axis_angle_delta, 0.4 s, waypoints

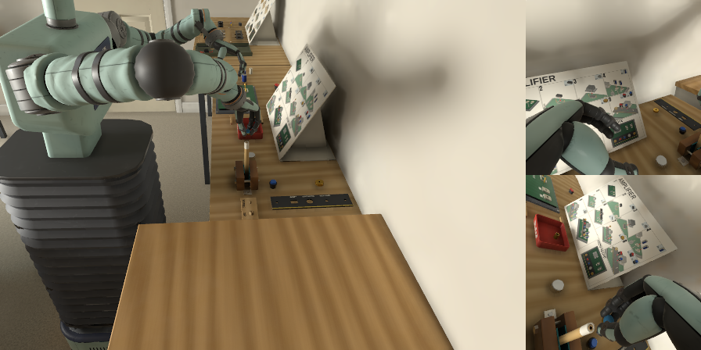R 468 -46 176, 0 -1 -100, 82 57 0, 5, tips 13 30 105, 20 47 105, 6 48 105. L 424 227 243, 0 -64 -77, -100 0 0, 44, tips 12 -11 105, 20 -68 106, 5 -68 106. Base. Camera 429 -927 673, 8 80 -59, 100 -7 3

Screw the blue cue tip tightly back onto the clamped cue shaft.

right position: -0.2 0.2 -0.5; rotation: 0.92 -0.32 0.24 0.1; gripper: 0.0; thumb: 0.0 1.1 -0.4; index: -0.1 -0.6 -0.2; middle: 0.0 -0.6 -0.3
left position: 0.0 0.1 0.0; rotation: 0.64 0.67 0.36 0.1; thumb: 0.0 0.0 0.0; index: 0.0 0.1 0.0; middle: 0.0 0.1 0.0
base: 0.0 0.0 0.0
